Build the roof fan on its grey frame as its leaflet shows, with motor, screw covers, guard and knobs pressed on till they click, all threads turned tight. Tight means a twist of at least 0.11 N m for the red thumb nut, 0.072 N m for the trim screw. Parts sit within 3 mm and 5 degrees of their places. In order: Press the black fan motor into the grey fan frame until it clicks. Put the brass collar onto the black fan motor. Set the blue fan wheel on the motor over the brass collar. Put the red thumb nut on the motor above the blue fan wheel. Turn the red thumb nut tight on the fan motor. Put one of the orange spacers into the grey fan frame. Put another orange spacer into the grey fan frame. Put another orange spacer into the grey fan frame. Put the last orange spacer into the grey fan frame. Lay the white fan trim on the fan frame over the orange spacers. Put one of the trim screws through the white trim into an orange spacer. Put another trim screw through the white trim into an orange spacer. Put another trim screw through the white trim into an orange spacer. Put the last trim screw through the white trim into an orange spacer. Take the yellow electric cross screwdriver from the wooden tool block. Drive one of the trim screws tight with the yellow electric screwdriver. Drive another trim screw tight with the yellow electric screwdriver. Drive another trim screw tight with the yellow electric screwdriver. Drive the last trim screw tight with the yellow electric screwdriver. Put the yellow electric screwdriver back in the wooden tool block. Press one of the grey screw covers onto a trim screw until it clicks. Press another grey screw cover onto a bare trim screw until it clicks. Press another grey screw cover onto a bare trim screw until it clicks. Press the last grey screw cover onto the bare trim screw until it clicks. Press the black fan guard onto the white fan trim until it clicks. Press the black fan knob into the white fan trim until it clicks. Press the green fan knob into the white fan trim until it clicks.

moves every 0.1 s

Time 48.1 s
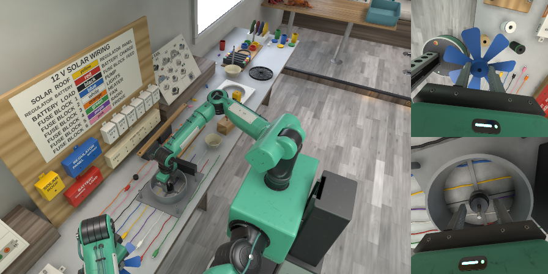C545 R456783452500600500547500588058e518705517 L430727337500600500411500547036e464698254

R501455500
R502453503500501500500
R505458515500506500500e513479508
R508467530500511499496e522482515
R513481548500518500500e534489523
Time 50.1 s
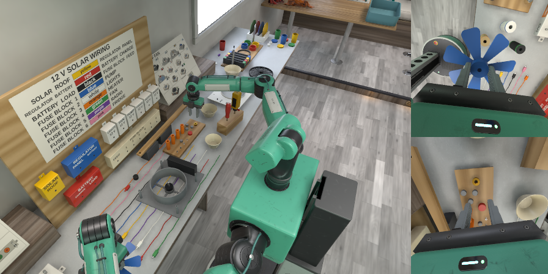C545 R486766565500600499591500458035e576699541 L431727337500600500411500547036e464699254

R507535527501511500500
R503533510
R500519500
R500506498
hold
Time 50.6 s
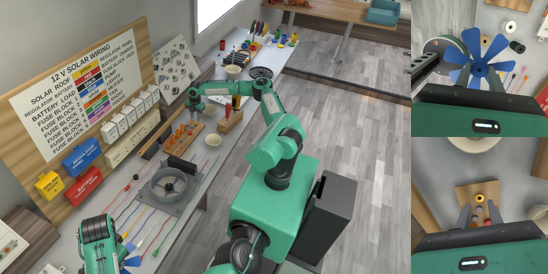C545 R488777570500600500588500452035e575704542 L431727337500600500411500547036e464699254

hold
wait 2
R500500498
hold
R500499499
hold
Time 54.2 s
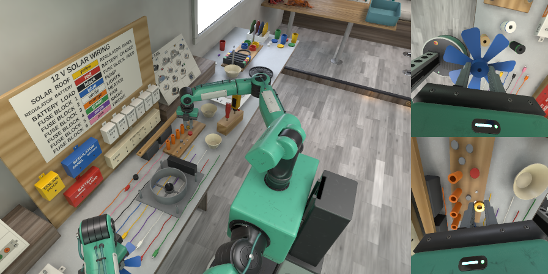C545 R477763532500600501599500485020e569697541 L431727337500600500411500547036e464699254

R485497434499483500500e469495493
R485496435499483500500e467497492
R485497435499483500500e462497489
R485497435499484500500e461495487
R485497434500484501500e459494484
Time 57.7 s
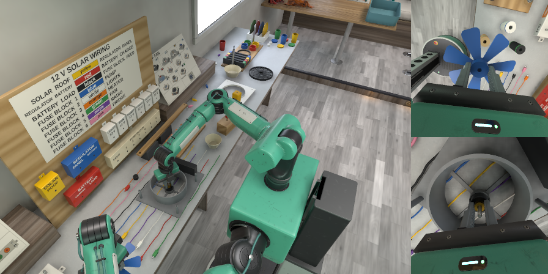C545 R456784452500600500585500552020e518704517 L431727337500600500411500547036e464699254

R502500501500500500510
hold
R501500500500500500506
hold
R501498500 L502499503500501500500
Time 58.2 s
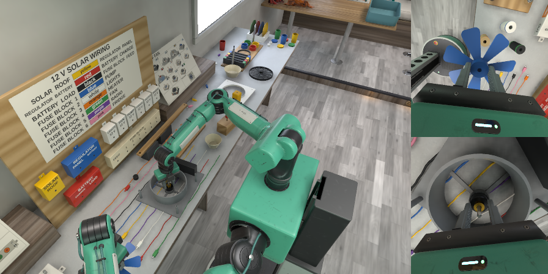C545 R457784452500600500585500552034e518704517 L431727337500600500411500547036e464699254

R501485500 L505503518500504501500
R501469501 L509506537500506501500
R501459502 L513509553500509500500e468479533
R503459507 L515511562500511500500e463476543
R507471526500498500500 L516513565500511500500e462478550
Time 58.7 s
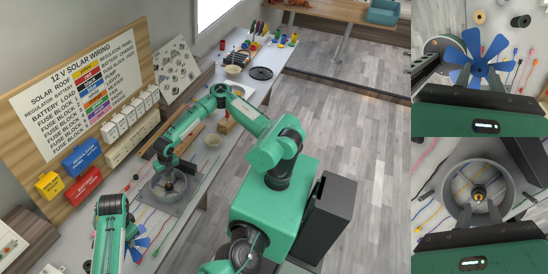C545 R457768454500600500585500553034e521697518 L436732360500600499419500559036e452691267

R512486547500497500500 L517513566501511500500e463482556
R515495560500497500500 L517512567501512500500e465486562
R516498563500497500503 L516512568501512500500e468488565
R516500563500497500500 L515513567501511500500e473490568
R515499562500497500500 L515513566501511500500
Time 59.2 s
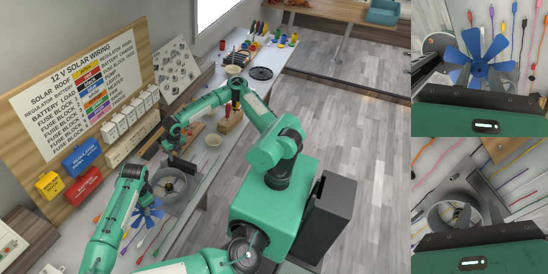C545 R464766485500600499582501558037e541696532 L444740394500600499433501574036e435683299

R515499562500497500500e539502517 L516513565501512501500
R515499562501497500500 L515513566501512501500
R515499562501497500500 L515513566501511500500e492503572
R515499562501496500500 L515513566501511500500e497504571
R514499562500496500500 L514512566501512501500e502506570
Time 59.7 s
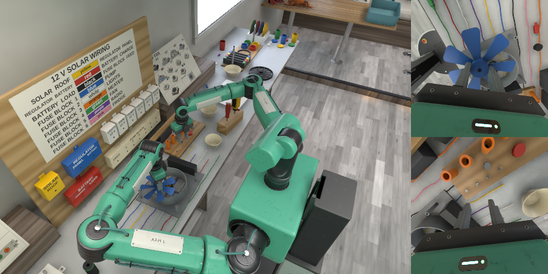C545 R472766518500600500578500563037e561698539 L452747429500600499450501587036e429683336

R514499561500497500503 L514514565501512501500e506510569
R514499559501497500500 L513523558501510500500e508516561
R513498556501497500500 L510531547501508500500
R511498545501498500500 L505534527501505500500
R508498531501499500500 L501530509
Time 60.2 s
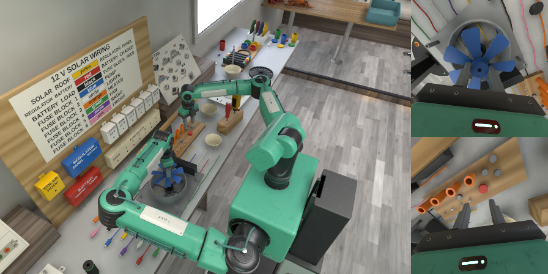C545 R479766547500600499575501566040e571700541 L457761453500600499463501593036e433691364

R504499515 L499518499
hold
hold
R501499499
hold
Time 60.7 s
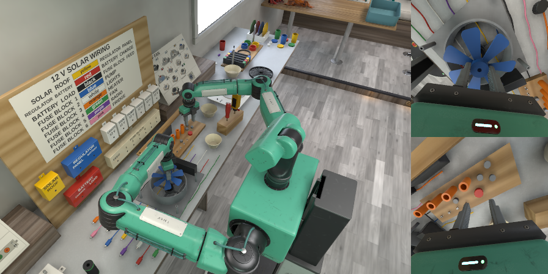C545 R480766550500600500575500567040e572701541 L457764453500600500463500593036e432694364

hold
R500498497 L500499498
R499498496 L499499497
hold
R500498498
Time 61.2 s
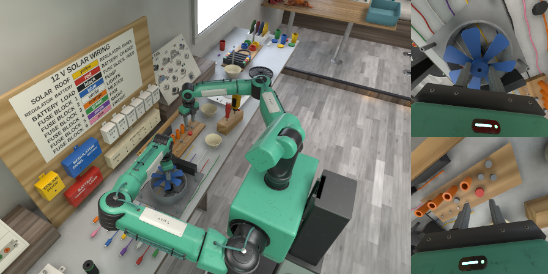C545 R480766549500600500575500567040e572701541 L456764452500600500463500593036e432694364

hold
hold
L502508498
L502517497
L502518497e500507503
L501513498e500505502
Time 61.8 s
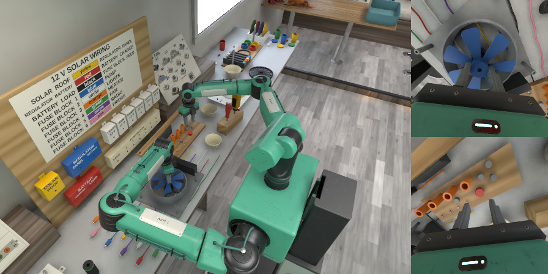C545 R479766549500600500575500567040e572700541 L457770452500600500463500593036e432697364

L501511498
L501513498
L500515499
L500516499
L501511499
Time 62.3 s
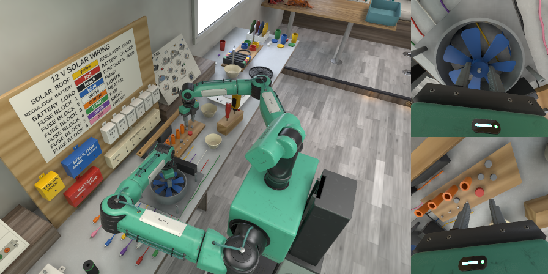C545 R480766549500600500575500566040e572700541 L457778452500600500463500593036e432701365

hold
hold
hold
L501500499500500500506
hold
L501500499500500500520
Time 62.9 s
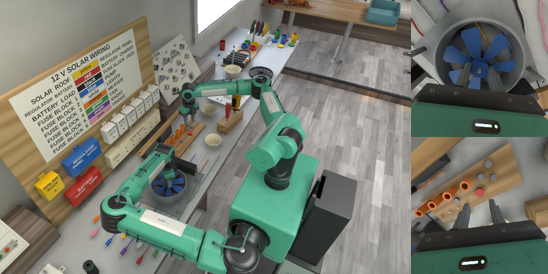C545 R480766549500600500575500567040e572700541 L457778452500600500463500593037e432701365

hold
hold
L500499498
R500504498 L500490498
R500515498500499500500 L500474499
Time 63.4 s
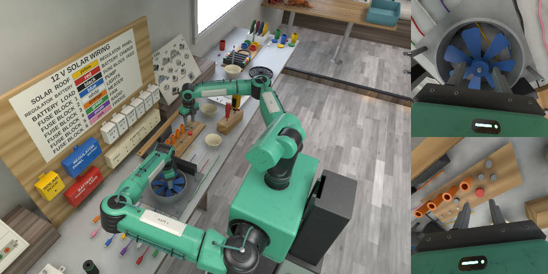C545 R479768549500600500575500567040e572701541 L457776452500600500463500593057e432701365

R501522499e494506500 L499463490e499479490
R501521499 L497463475e495477474
R501513498 L494469456e491482457
R501505498 L491477441e490488443
L490483433e492492435
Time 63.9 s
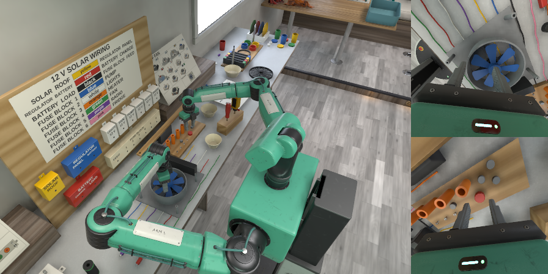C545 R480776549500600500574500567040e571703541 L454760433499600500463499593057e428691348

L490485431e496493430
L490485431e502493431
L491485431
L491485431
L490484431
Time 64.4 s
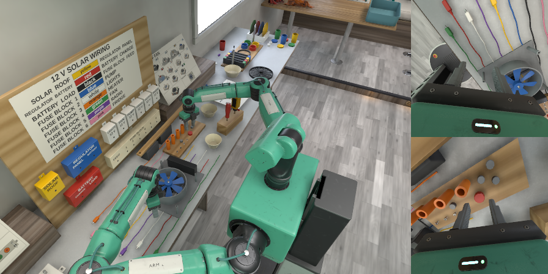C545 R480776549500600500574500567040e571703541 L448753397499600500463499593057e430688310

L489484431e524503427
L490485431e530505427
L490485432e535509430
L490485433
L492487441
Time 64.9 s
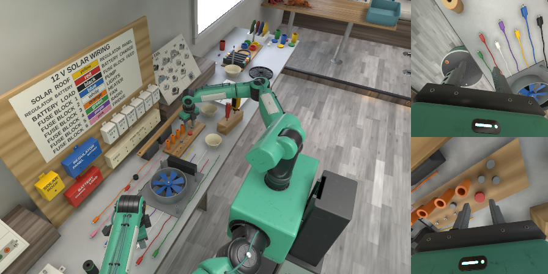C545 R480775549500600500574500567040e571703541 L443745363499600501463499593057e447692273

L494490454
L495494471
L498497487
hold
hold
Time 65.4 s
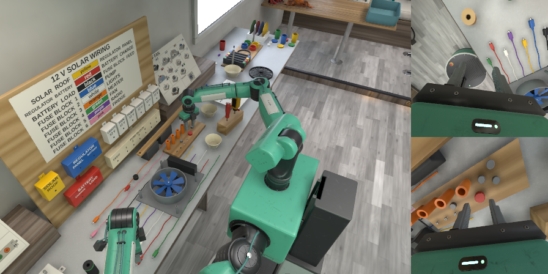C545 R480776549500600500574500567040e571703541 L441743353499600500463500593057e456697261

L501499499500500500500
L501499499
hold
hold
L501500501
R501499500
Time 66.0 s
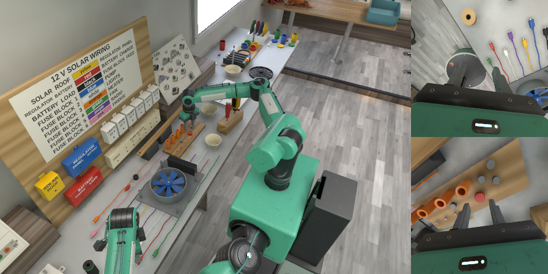C545 R480775549500600500574500567040e571703541 L441743353499600500463500593057e456697261

hold
hold
hold
R501512500
R502525499
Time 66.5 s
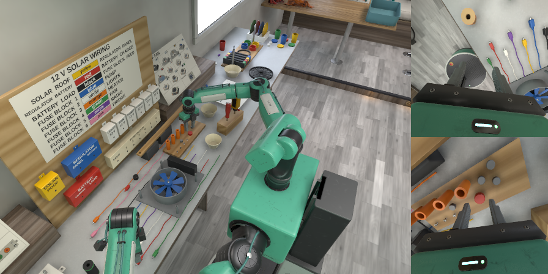C545 R480779549500600500574500567040e571704541 L441743353499600500463500593057e456697261

R502530499
R501524500
R501513500
R501504499
hold
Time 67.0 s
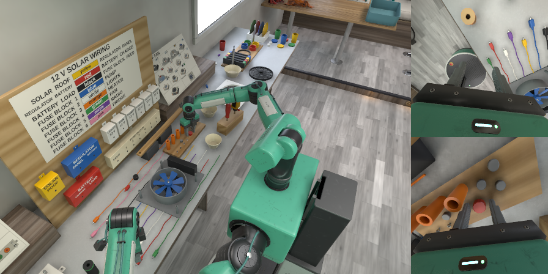C545 R480787549500600500574500567040e569708541 L441743353499600500463500593057e456697261

R501499499500500500475
hold
hold
hold
R501499500500500500490
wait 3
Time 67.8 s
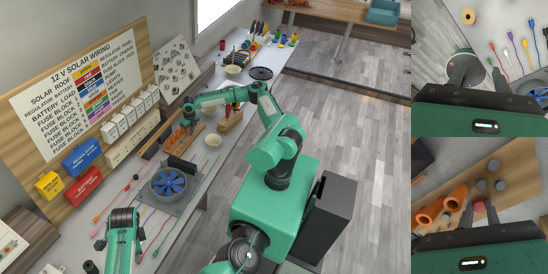C545 R480787549500600500574500567027e569708541 L441743353499600500463500593057e456697261

R501482499e500491500 Le499500500
R501466499e503485500
R500455500e503484500
R501455499e502484499
R501454500 Le499499501
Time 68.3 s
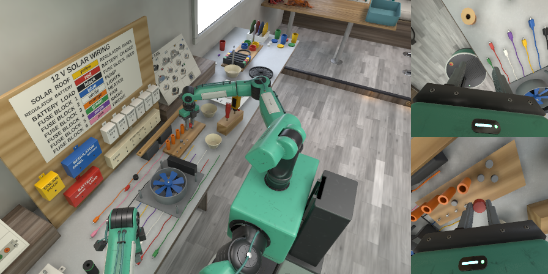C545 R480770549500600500574500567027e571701541 L441744353499600500463500593057e456697261

R500456498500498500500e501487499
R497466488500484500500e497492499
R496483476500469500500e494498499
R493492467500457500500e489496498
R493497462500451500500
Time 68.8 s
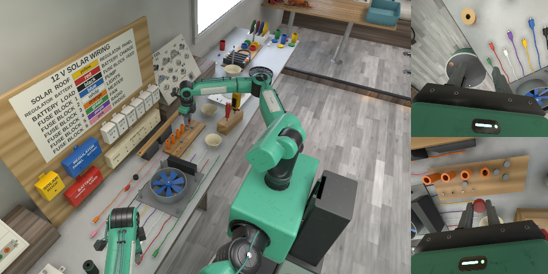C545 R477758539500600500535500594027e571697541 L441743353499600500463500593057e456697261

R493499460500448500500
R493500460500447500500
R492500461500447500500e484499497
R492500461500448500500e482497496
R492500461500448500500e479498495
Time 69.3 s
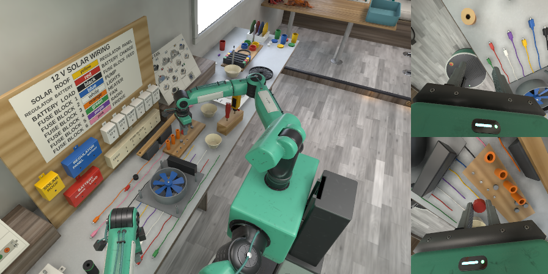C545 R473758518500600500444500583027e564696539 L441743353499600500463500593057e456697261

R492500461500448500500e479502495
R492500461500447500500e478501494
R493500461499447500500e477500493
R493499461499448500500e478500493
R493500461500448500500e476501492
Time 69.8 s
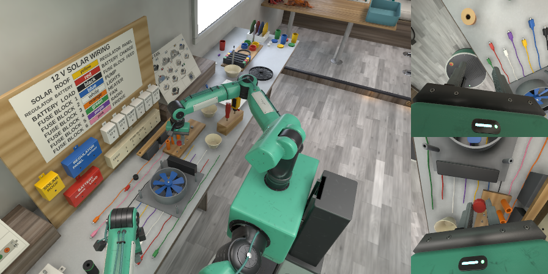C545 R468758498500600500400500502027e553696537 L441743353499600500463500593057e456697261

R492500461500448500500e473502490
R492500461500448500500e473501489
R493500461499448500500e473502488
R493500461499447500500e474503488
R493500461499447500500e474503487
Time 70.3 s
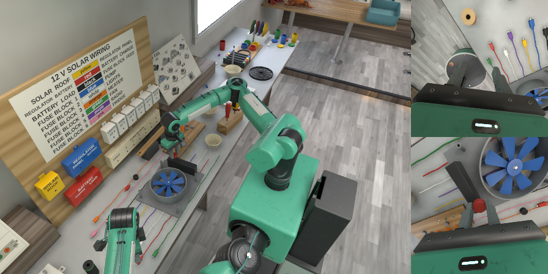C545 R463759477501600500441500419027e540697531 L441743353499600500463500593057e456697261

R492500461500448501500e473502485
R492500461500448501500e473502484
R493499462500448500500e473503483
R493501463499449500500e474503482
R493504465499453500500
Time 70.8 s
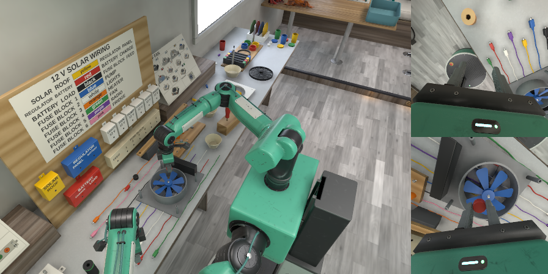C545 R458759457500600500530500405027e526698522 L441743353499600500463500593057e456697261

R496512475500466500500
R499519487500481500500
R500515497
R501505500499498501500
R501499500
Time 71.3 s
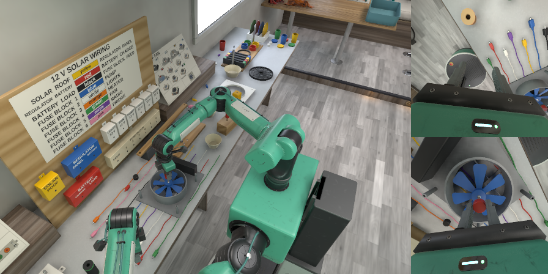C545 R457765452500600500553500415027e520702519 L441743353499600500463500593057e456697261

hold
R501501500
R501512501
R501523502
R501523502
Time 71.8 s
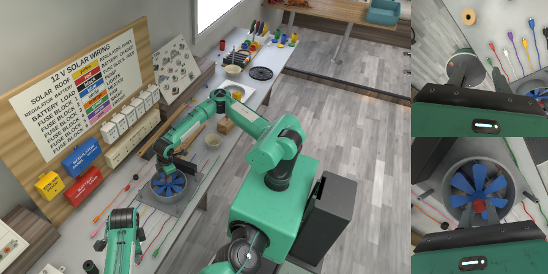C545 R457770452500600500553500415027e520705519 L441743353499600500463500593057e456697261

R501516501
R501508500
hold
hold
hold
R502501500500524500500e499498499
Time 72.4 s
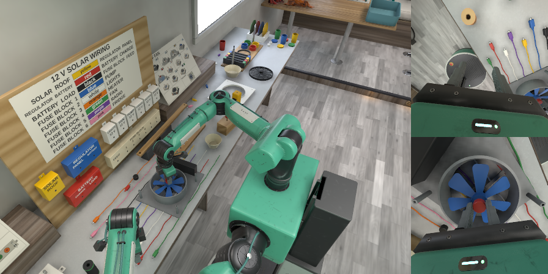C545 R456774452500600500553500415027e520707519 L441743353499600500463500593057e456697261

R502501500500549500500
R502501500500560500500
R502501500500561499500e498501498
R502501500500562499500
R502501500500562500500
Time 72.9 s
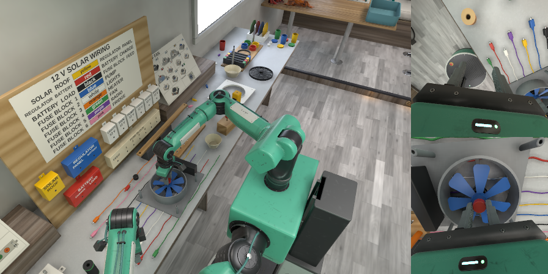C545 R456774452500600500468500405027e520706519 L441743353499600500463500593057e456698261

R502501500500561500500e499502500
R502501500500561500500
R502501500500562500500e499500499 Le499496502
R502501500500561500500
R502501500500561500500e500501500
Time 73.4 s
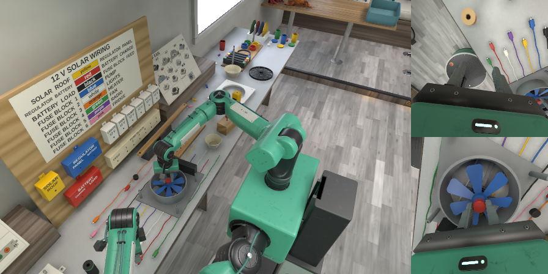C545 R457774452500600500401500486027e520707519 L441743353499600500463500593057e456696261

R501501500499561500500
R501501500500561500500e498501498
R501501500500561500500
R501501500499561500500
R501501500500561500500e499501499
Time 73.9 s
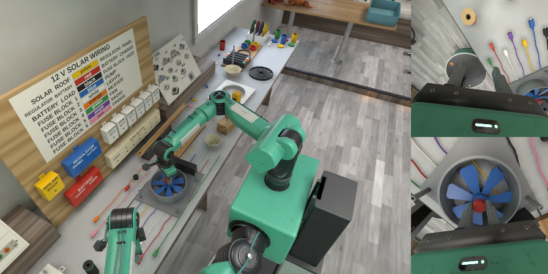C545 R457774452500600500452500587027e520708519 L441743353499600500463500593057e456696261

R501501500500561500500
R501501500500561500500
R501501500500561500500e500503501
R501501500500561500500
R501501500500561500500e500501501
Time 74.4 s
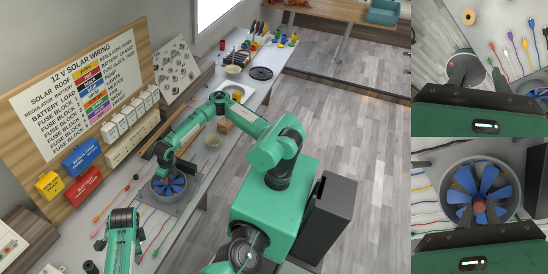C545 R457775452500600500556500583027e520708519 L441743353499600500463500593057e456696261

R501501500500561500500
R501501500500561500500e500501501
R501501500500561500500
R501501500500561500500e498501499
R502501500500557500510
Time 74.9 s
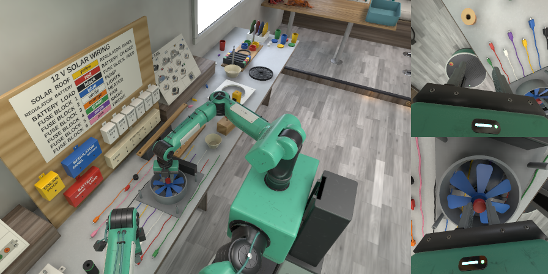C545 R457775452500600500599500488027e520708519 L441743353499600500463500593057e456696261

R502501500500537500508
R501501501500515500500
R501499501
hold
hold
hold
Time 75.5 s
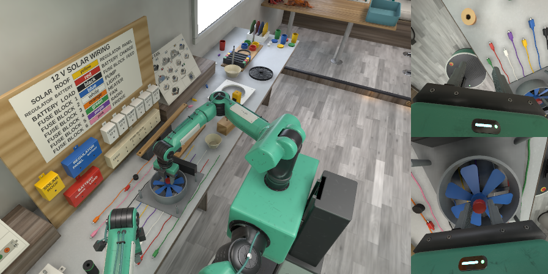C545 R457775452500600500590500456035e520709519 L441743353499600500463500593057e456696261

hold
hold
hold
R502499501
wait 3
R501499500500477500500e499498500
R501499500500454500500
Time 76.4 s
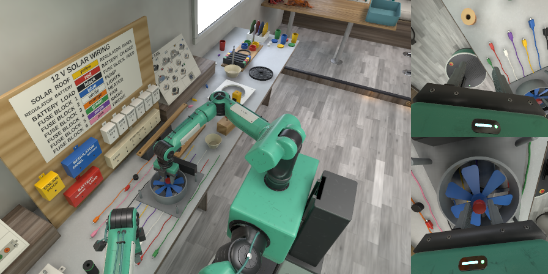C545 R457775452500600500594500467035e520708519 L441743353500600500463500593057e456696261

R501499500500444500500
R501500501500443500500e499500500
R501499501500443500500
R502499500500443500500e500499501
R502499500499443500500
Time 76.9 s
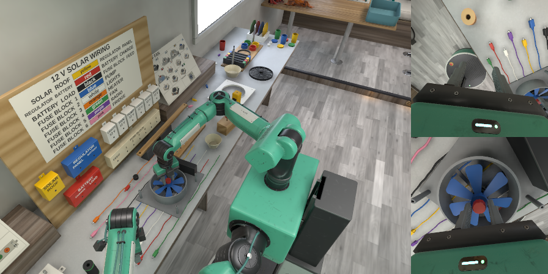C545 R457775452500600500577499564035e520708519 L441743353500600500463500593057e456696261

R501499500499443500500e500498499
R501499501500443500500
R501499500500442501500
R501499500500442500500e499501500
R501499501500443500500
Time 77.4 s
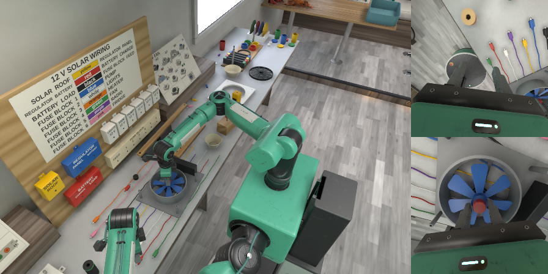C545 R457775452500600500484500599035e520708519 L441743353500600500463500593057e456696261

R501499501500443500500e499498499 Le499499502
R502499500500443500500
R502498500500443500500
R501498500500443500500e499499499
R501499501500443501500
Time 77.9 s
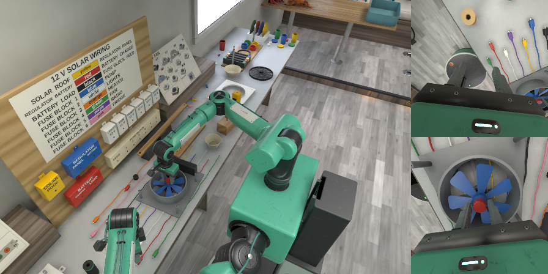C545 R457775452501600500412500547035e520707519 L441743353499600500463500593057e456696261

R501499500499443501500
R502499500499443500500e500499500
R501500501500443500500 Le498501501
R501499501500443500500
R501499500500443500500
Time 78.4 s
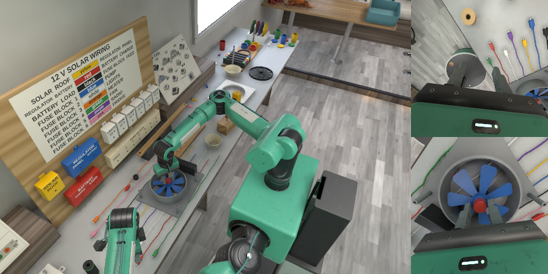C545 R457775453500600500420500439035e520707519 L441743353500600500463500593057e456696261

R501498500500443501500e499500499
R501499500500443501500
R502499501500443500500
R502499501500443500500e500500500
R501499500499443500500
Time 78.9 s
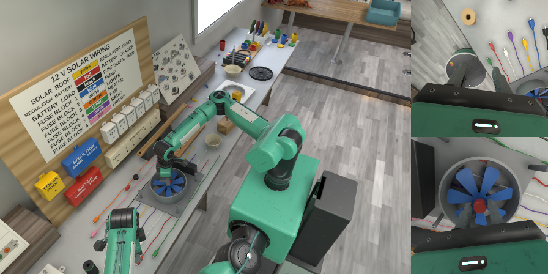C545 R457775453500600500511500401035e520707519 L441743353499600500463500593057e456696261

R501499500499446500488
R501499500500465500500
Re498497498
hold
R501499500500500501494
